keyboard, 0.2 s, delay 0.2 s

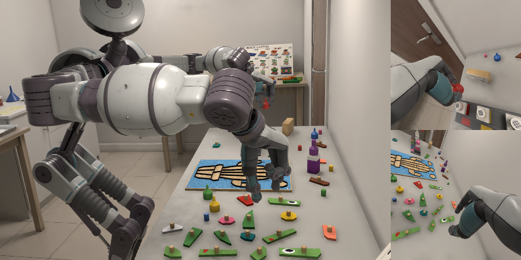R 124 363 732, 0 100 0, 76 -1 64, 25, tips 21 26 154, 23 89 155, 9 54 93. L 298 416 1733, 2 100 0, -92 2 -39, 10, tips 22 -37 153, 24 -80 155, 9 -56 79. Base. Camera 557, -2 29 96, 100 8 0

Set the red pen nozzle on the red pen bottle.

L> a5 f7 w2 x10 thumb 0 1 1 index 0 -1 1
